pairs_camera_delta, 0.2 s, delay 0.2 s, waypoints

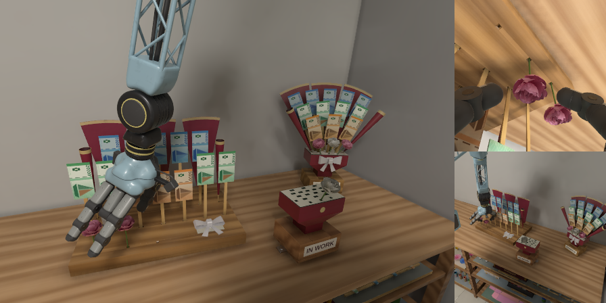R -239 156 602, -29 87 41, -39 28 -87, 59, tips 0 -42 166, 30 125 157, 0 40 168, -30 124 157. Base. Camera 490, 3 -94 -33

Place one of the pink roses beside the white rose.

position x=-10 y=+28 z=+13 rotation rx=+0.0 ry=+0.0 rz=+0.0 grip=+1 thumb thumb_x=+0 thumb_y=+0 thumb_z=-1 index index_x=+0 index_y=+0 index_z=+0 middle middle_x=+0 middle_y=+0 middle_z=+0 ring ring_x=+0 ring_y=+0 ring_z=+0 | base forward=+0 left=+0 turn_left=+0.0
